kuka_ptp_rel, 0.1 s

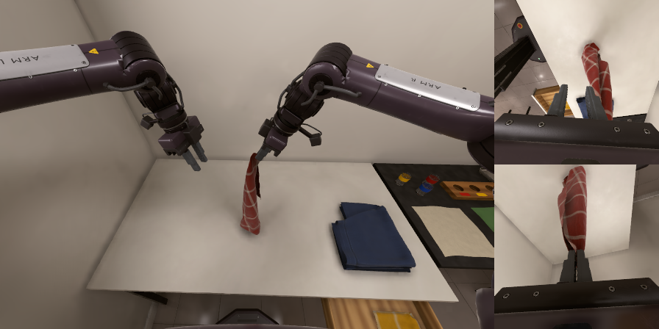R joints 105 35 -92 96 -70 18 82, 532 -39 1278, 11 41 -91, -97 26 0, 2. L joints 124 38 -116 96 -71 39 38, 499 139 1280, -9 -28 -96, 93 -36 2, 28. Torso joints 934. Base. Head 0 46. Camera 139 0 1646, 69 0 -72, 0 -100 0

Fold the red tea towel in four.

R: PTP_REL {A1 2.08, A2 -1.30, A3 -1.82, A4 -1.25, A5 0.02, A6 1.83, A7 -0.54}
R: GRIP(3.6)
L: PTP_REL {A1 -1.00, A2 3.59, A3 0.97, A4 2.42, A5 1.75, A6 -0.96, A7 2.89}
